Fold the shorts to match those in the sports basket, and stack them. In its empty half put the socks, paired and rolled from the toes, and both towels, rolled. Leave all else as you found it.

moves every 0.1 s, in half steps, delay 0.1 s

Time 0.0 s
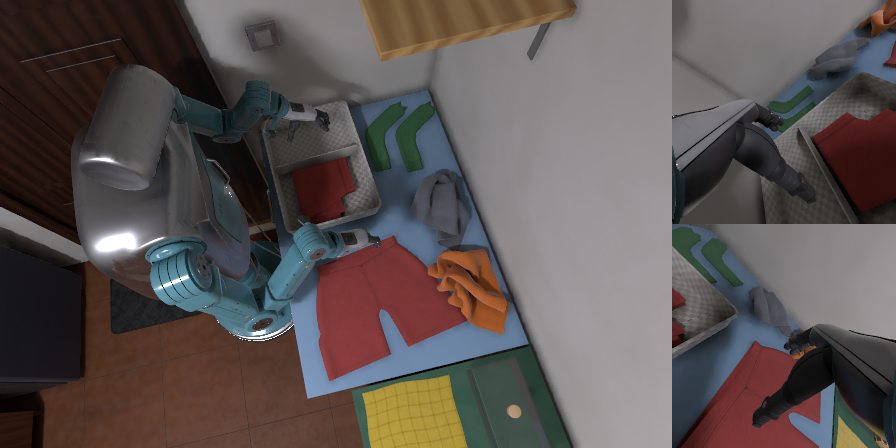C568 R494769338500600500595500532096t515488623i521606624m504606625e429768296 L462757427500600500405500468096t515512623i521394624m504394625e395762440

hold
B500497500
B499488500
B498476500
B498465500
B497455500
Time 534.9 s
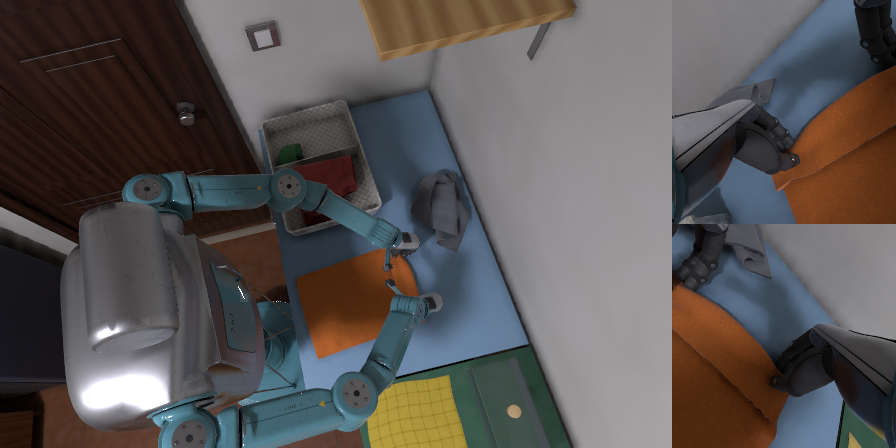C568 R542807302483598495593518531008t515534624i521559625m504555626e492721242 L530806346483598494407482469012t515469625i522443626m504441626e453721361

R494502498t500505500i500495500m500494500 L494502500t500493500i500507499m500506500
Rt500506500i500495500m500495500 L496502501t499493499i500508498m500506499
Rt500507499i500494499m500494499 Lt499492499m500506500
Rt500503499i500493499 Lt500496499i499503499m500506500
Ri500493498m500496498 Lm500506499
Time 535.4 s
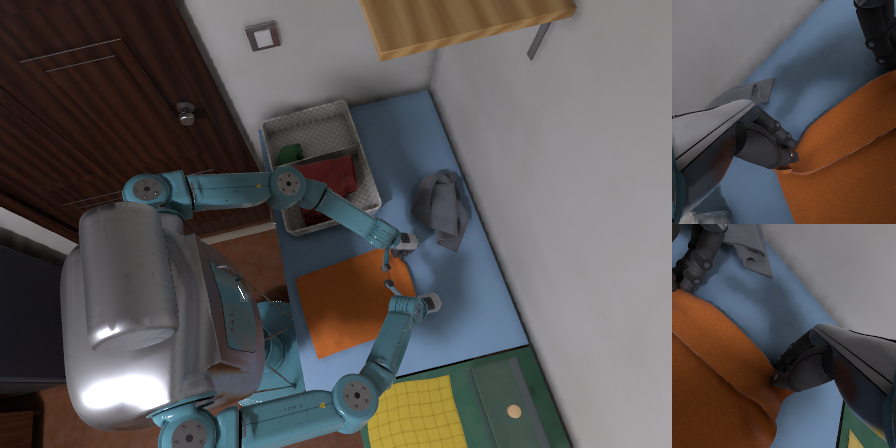C568 R541807302483598495593518531002t516536626i521554626m504551627e493721241 L529806345483598494407482469002t515465626i522449626m504448627e453721362

Rt499505498 Lt500487496i498507497m500504497
Rt500514496i499494497m501495497 Lt501479493i498512495m501505496
Rt501522493i498490495m501493496 Lt502473490i498515494m501507495
Rt501527490i498486494m501491495
R500500500
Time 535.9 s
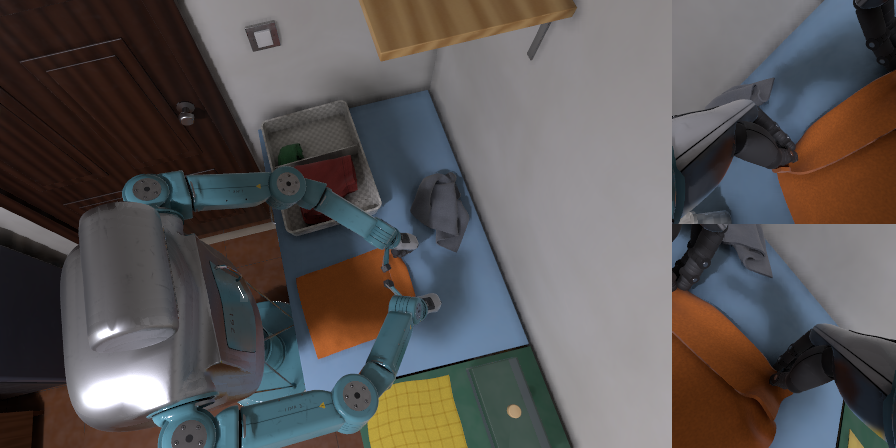C568 R541807302483598495593518531000t516537625i521553626m504550626e493721241 L529806345483598494407482469000t514464625i518450625m504449625e453721362

Rt502524491
hold
hold
R500498500501500496500 L499500502501498496500
R500492500502500492500 L499496504502498492500
R499488497504500489500 L499490504506500487500
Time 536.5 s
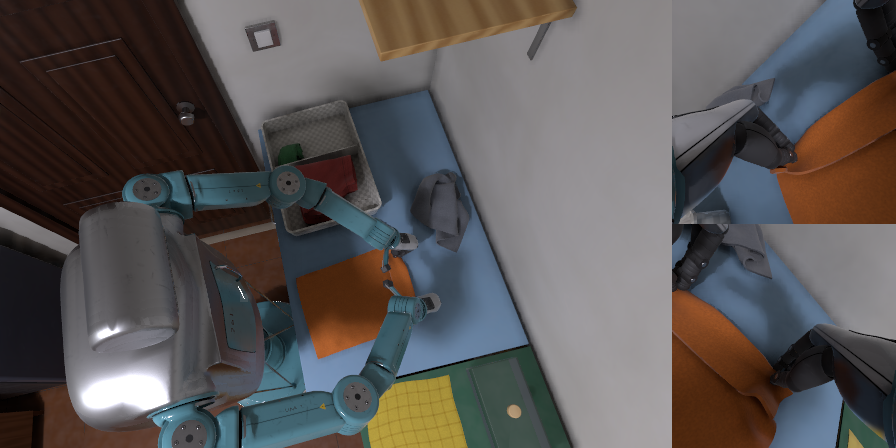C568 R541806302485599495594516531000t516537625i520553626m503550626e493721240 L529806345485599494407484468000t513464625i517451625m504449625e453721363

R499484497505500485500 L497484501507500485500
R500484500506500483500 L496484499506500483500
R500482500506500483500 L496484501506500483500
R498482499506500483500 L497484501506500483500
R498482499506500483500 L498484499506500483500e496488520
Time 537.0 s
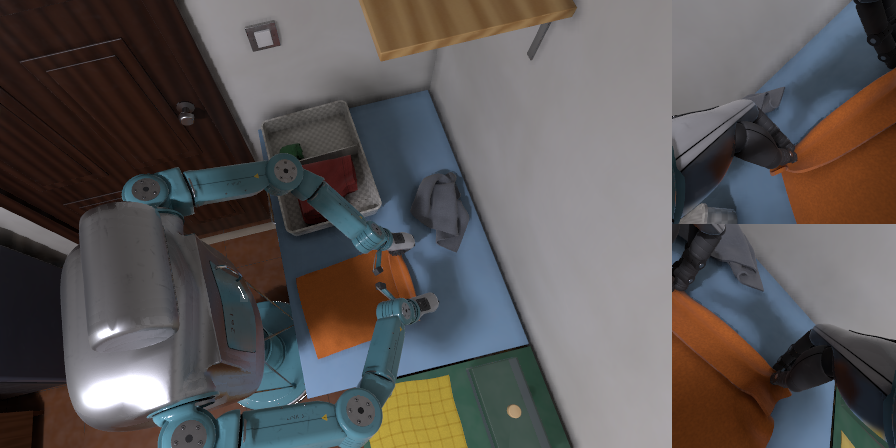C568 R541802302499600500595501532000t516538625i520553626m503550626e494720234 L529802345499600500405499468000t513464625i517451625m504449625e451718370

R498488499504500487500 L498486499504500487500
R500490500503500490500e502496492 L499490497503500490500
L498494499502500494500
R500498500501500498500
hold
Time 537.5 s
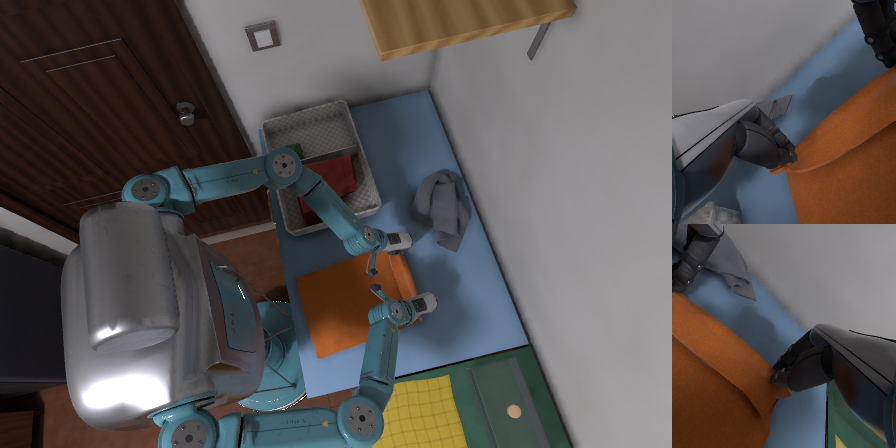C568 R541799302508600503595491531000t516538625i520553626m503550626e495719230 L528800345509600503406509468000t513464625i517451625m504449625e450716373

hold
hold
hold
R501498498502500494500 L499498502502500494500
R499496497504500489500 L497496501504500489500
R495494496506500481500 L494494498506500481500
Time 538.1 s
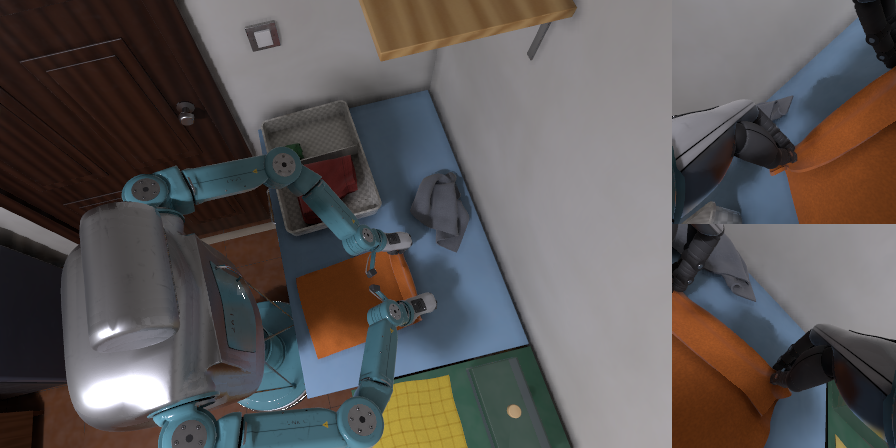C568 R541799302512599504594487531000t516538625i520553626m503550626e494720229 L528799345512599504406513468000t513464625i517451625m504449625e450717374

R492492498506500475500 L492490498508500475500
R492492498507500471500 L490490497509500471500
R492492498509500471500 L490492497511500472500
R491496495509500471500e489520488 L490496497511500472500
R489496496509500471500 L490496499509500471500
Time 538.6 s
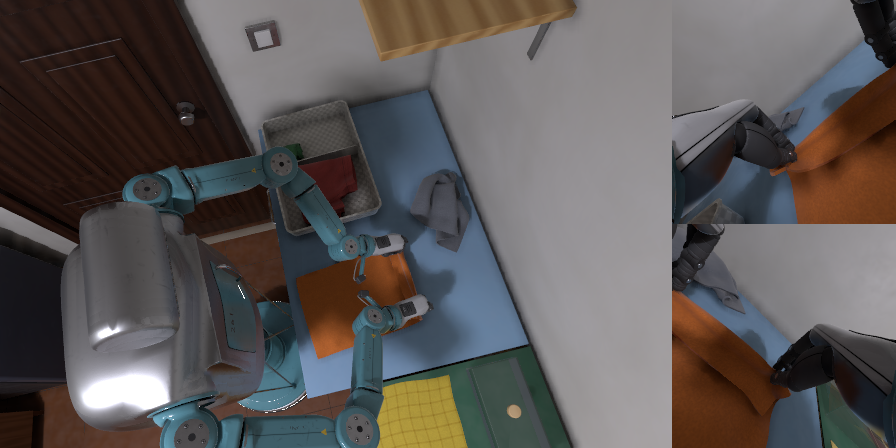C568 R540797301533594511589465530000t516538625i521553626m503550626e492724225 L527797345533594511411535470000t514463625i517451625m504449626e447721377

R489498496509500471500 L488498498509500471500e490520497
R487500496509500473500 L486500498509500473500
R485502493509500473500 L482502492509500473500
R482502492509500471500 L479502493509500471500
R477502493509500471500 L475502492509500471500
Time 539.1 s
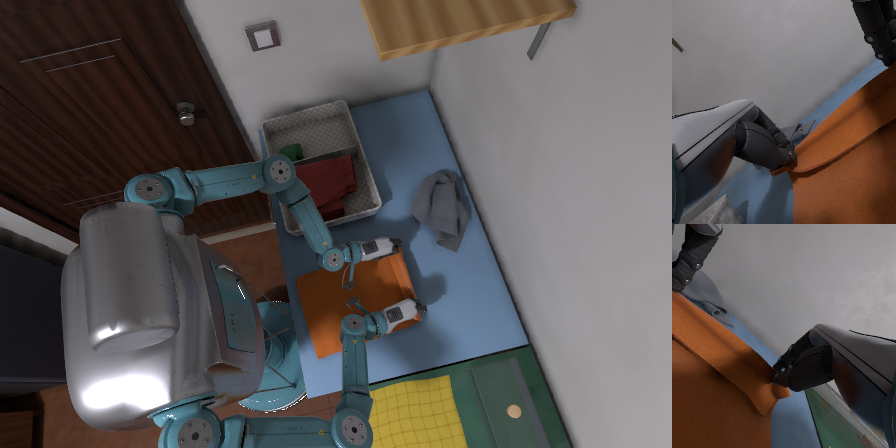C568 R537796300558580519575439525000t516538625i521554626m503550626e488733223 L524796344557580519425561475000t514463625i517451625m504449626e443729375

R475502492509500473500 L473502491509500473500
R479502493507500477500 L477502493507500477500
R485502495506500483500e489514509 L483502494506500483500
R492502498
hold
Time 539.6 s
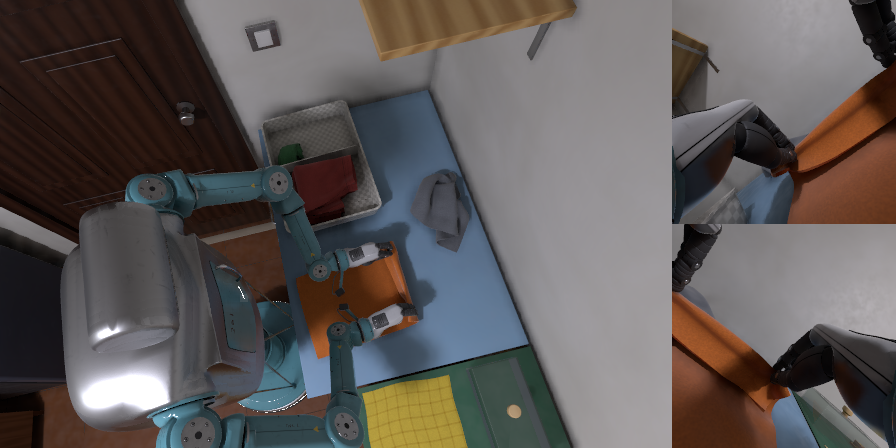C568 R533795299570567524564426521000t516539625i521554626m503550626e484738224 L519795342570567523436574478000t514463625i517451625m504448626e440735372

R500502500500500500500
L498500499
hold
L499500502
hold
hold
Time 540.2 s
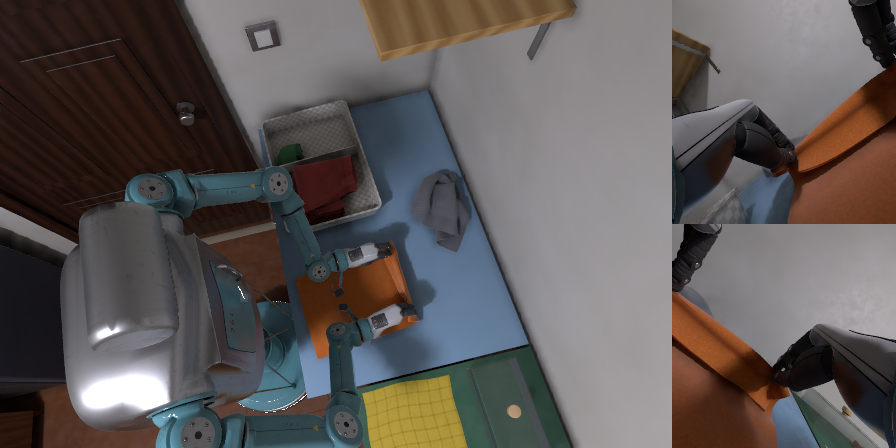C568 R533796299570567524564426521000t516539625i521554626m503550626e484738224 L519796342570567523436574478000t514463625i517451625m504448626e440735372

hold
R495500496501500498500 L494500498503500497500
R487502494501500496500 L489502496504500495500
R481504494502500494500 L481506494502500494500e498508493
R477506493502500492500 L477506493502500492500
R475508492503500490500 L476508490502500492500
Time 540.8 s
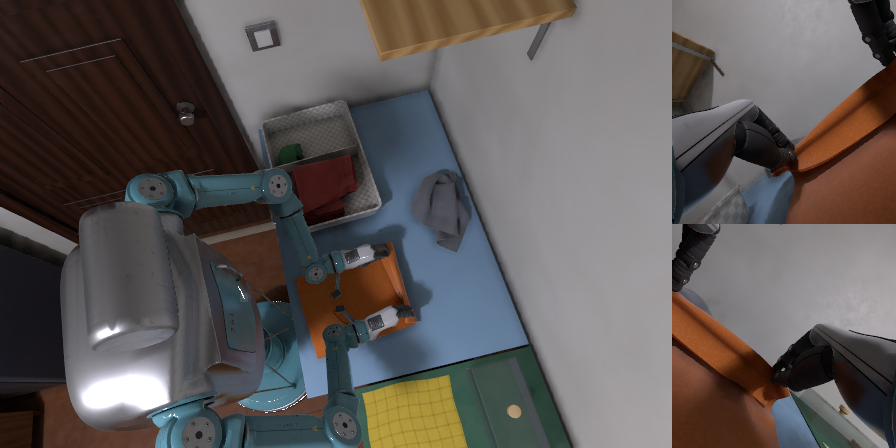C568 R529796298573564525561423521000t516539625i521554626m503550626e482740224 L516796341573564524439577480000t514463625i517451625m504448626e440736371

R475508492502500492500 L473510491502500492500
R475512492502500494500 L475512492e480524496
R477514493 L477514493501500496500e480524498
R477516493 L479516493e483522494
R479516493501500498500 L479516493
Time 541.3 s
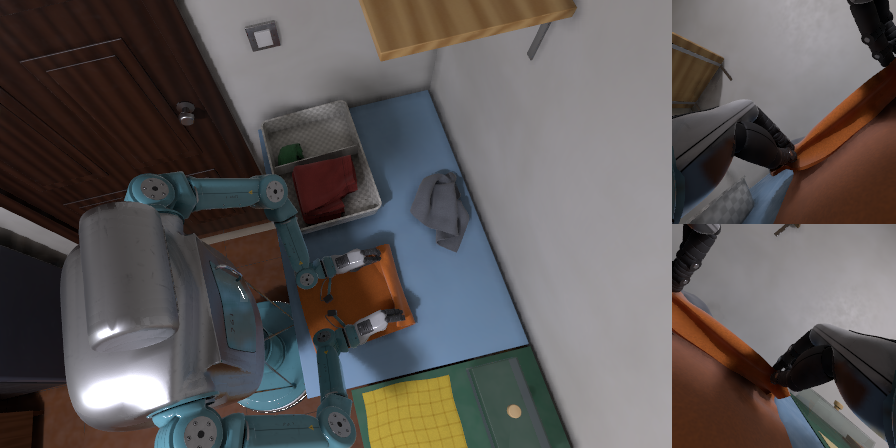C568 R523799296575561525557420519000t516539625i521554626m503550626e479743224 L510800339576560525443580481000t514463625i517451625m504448626e435742370

R481518494 L481518494
R483520494 L481520494
R487518494 L487516496e483520493
R491514495 L490512497e482518496
L496508501
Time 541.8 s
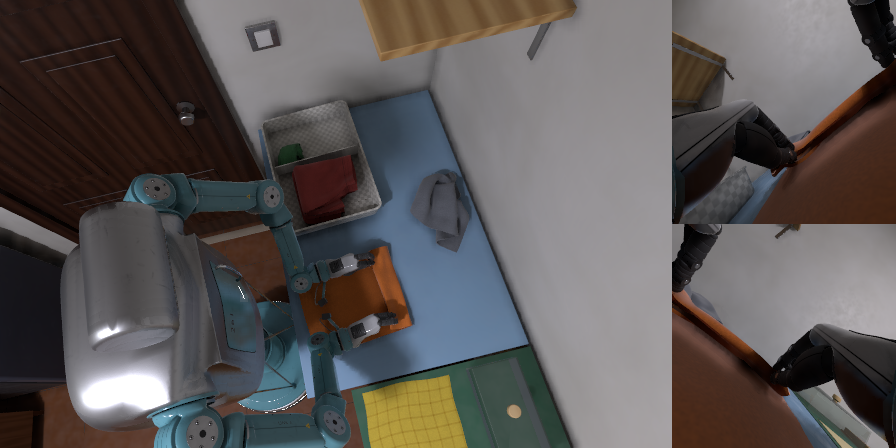C568 R519803294576560526557420519000t516539625i521554626m503550626e477746224 L506803337576560525443580481000t514463625i517451625m504448626e433745368

hold
hold
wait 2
Rt501520492i499487494m502493496 L500498500t503478492i502512495m501506496
R500498500t500508496i500496497m501502498 L500496500t502490496i503502499m500498498
R500496500t499494499i501508499m501513500 Lt502504499i502489501m500490499
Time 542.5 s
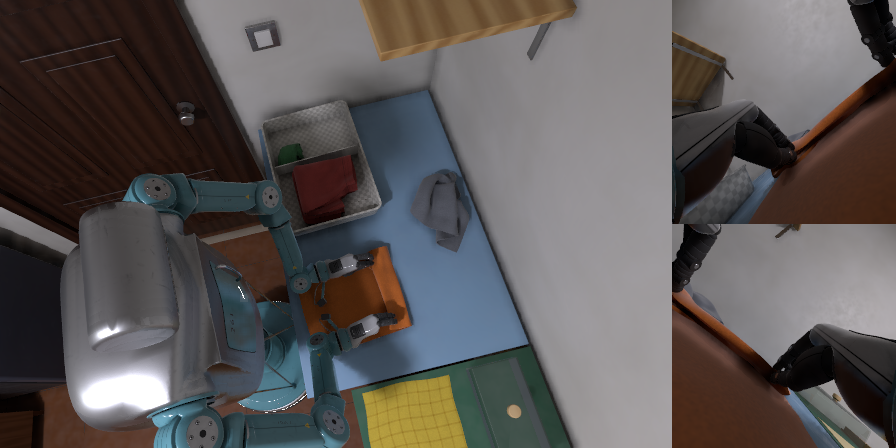C568 R519804294576560526557420519000t516539625i520555626m504551626e476746224 L505804337576560525443580481000t514463625i519451625m504448625e431746368

R500494500t499489500i501510499m501513500 L500496500t501509499i502484501m500487500
Rt499488500i500510499m501514499 L500496500t500511499i502484499m500488500
R500496500i500507500m500507499 L500496500t500508500i501490499m500494500
R496496499t500497500i500502500m500502499 L496496499t500503500i501497500
R490496497m500499500 L490498497
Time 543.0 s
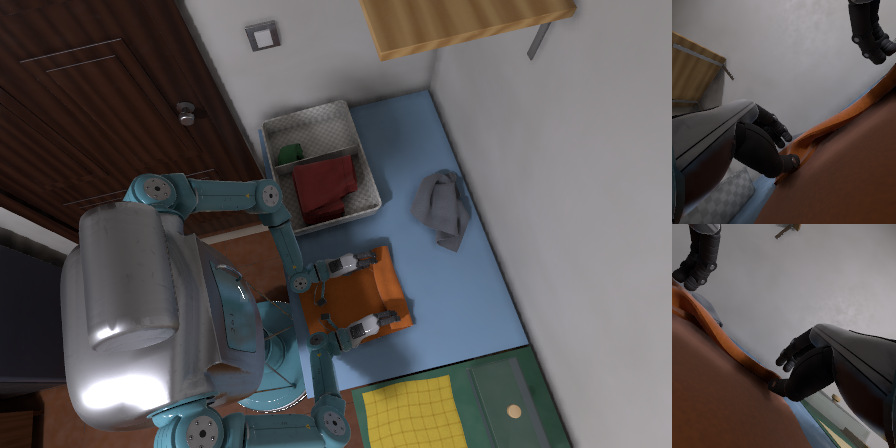C568 R519803294576560526557420519024t515528624i521566625m504566625e477746223 L505803337576560525443580481023t515472624i521433625m504434625e431745369

R489498496t500501500e503498499 L489498496m500501500
R489498496t500501500e504498501 L487498496
R489498496 L489498496
R489498496 L490498497
R492500498
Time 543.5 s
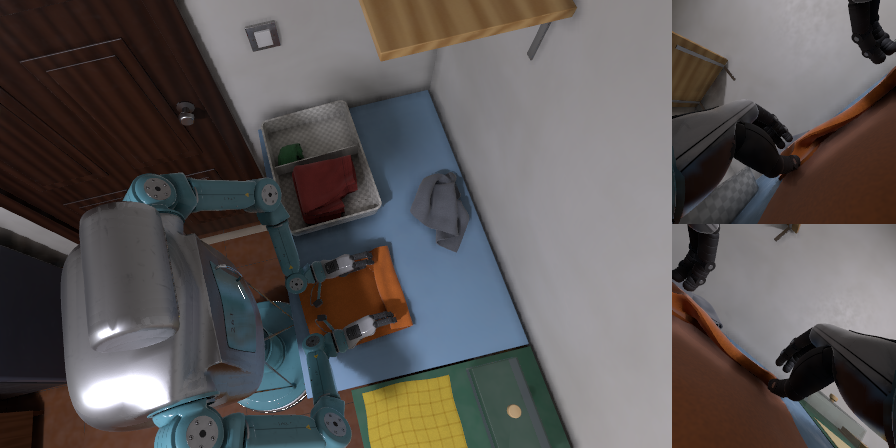C568 R516802293576560526557420519022t515528624i521565625m504565625e477746223 L502802336576560525443580481023t515472624i521434626m504435625e431746370

hold
L500500500
hold
hold
R502492501498502508500t500493500i500506500m500507500 L500492500500498506500t500506500i500494499m500493500
R502482501495502515500t500491500i500509500m500509500 L502484501495498515500t500508500i500491499m500491500
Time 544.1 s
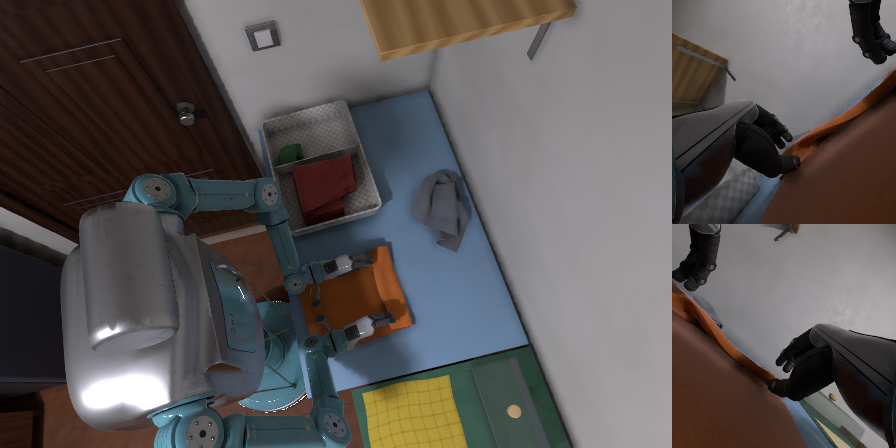C568 R515802293576560525557420519022t515528624i521565625m504565625e477746223 L502802336575561525442580481023t515473624i521434626m504435625e430746370

R504474501492500525500 L504476501492500525500i500492500
R506472502490500532500 L504472501490500530500
R508474502488500536500 L506474502489500534500e515458538
R508482502488500536500 L506480502488500536500
R510486503488500536500e526460490 L510486503488500536500
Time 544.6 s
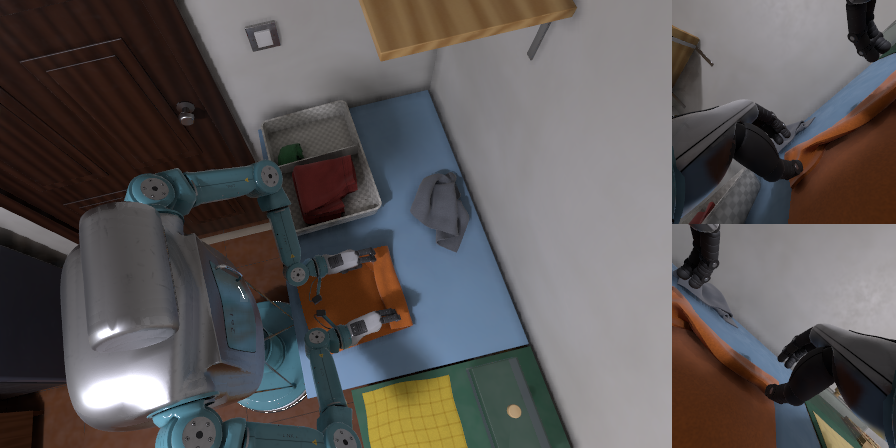C568 R516796293557580519576440525039t515520624i521574625m504574625e483738216 L502796336558579520425561475039t515480624i522425625m504426625e433738379

R511488504488500536500e527460494 L511490504488500536500
R515490505488500536500e526460498 L515492505488500536500
R515494505488500536500 L515492505488500536500
R519492506488500536500 L519492506488500536500
R521494507488500536500 L521494507488500536500
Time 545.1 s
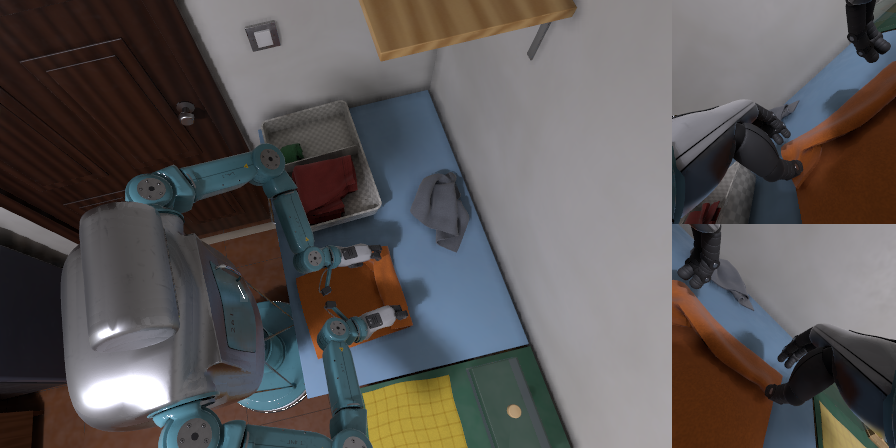C568 R518795294528595509591470530040t515519624i521574625m504574625e489728215 L504795337528595511410530470040t515480624i522425625m504426625e436729384

R523494507488500536500 L525496508488500536500e523462501
R524496510488500536500 L527496509486500536500e527462496
R527496509488500536500 L529496509486500536500
R527498509489500534500 L529498509489500534500
R523498507491500529500 L525498508491500529500
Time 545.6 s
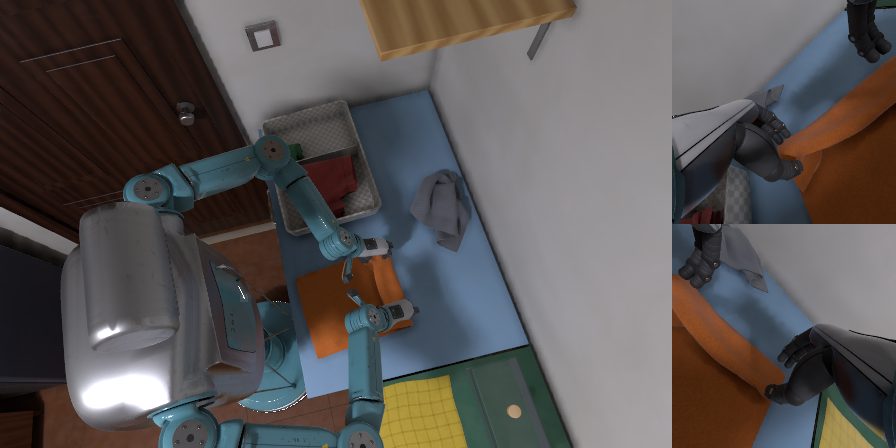C568 R524794296493600497595507531040t515519624i521574625m504574625e495718221 L511794339494600499405494468040t515480624i522425625m504426625e443719383

R517498506493500521500e509482526 L520498504493500521500
Re506486514 L510498503496500511500
R502500501499500504500 L502500501
hold
hold
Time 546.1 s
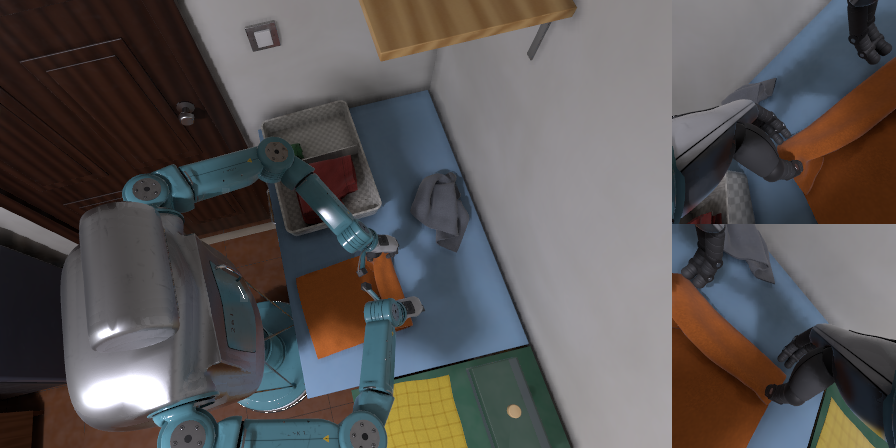C568 R526794297483598494593518531040t515519624i521574625m504574625e496716225 L513794340484599495407483469040t515480624i522425625m504426625e446718381

hold
R504506501501500498500t500505500i500496500m500496500 L508506502t500495500i500505500m500504500
R510512503 L514510502499500497500
R513518504503500497500i500496500m500496500 L520518502499500496500i500505500m500504500
R515524505504500495500t500499500i500501500m500501500 L522522505t500499500i500502500m500501500
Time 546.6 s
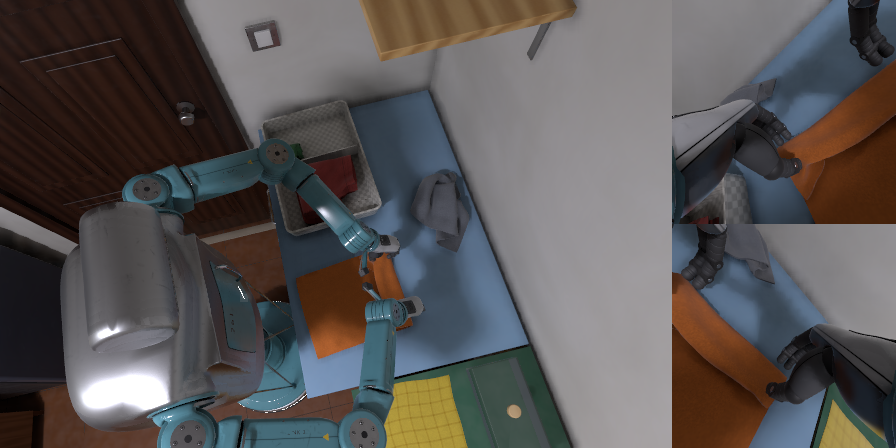C568 R527795297484599494594517531032t515523624i521571625m504571625e496717225 L515795340485599495406484469032t515476624i521430625m504429625e446719380

R511528504t500505499i500498500m500499500 L516526503501500496500t500493499i499505499m500502500
R506530502501500496500t500501500i500499500 L508530501t500501500i500501500m500500501
R502530501t500504500i500498500m500499500 L503532499t500494499i500505499m500502500
R500532500t501510498i500494499m500496499 L500532500t500502501i500499501m500501500
R501528498t500501500i500500501m499500500 L500528500i500499500
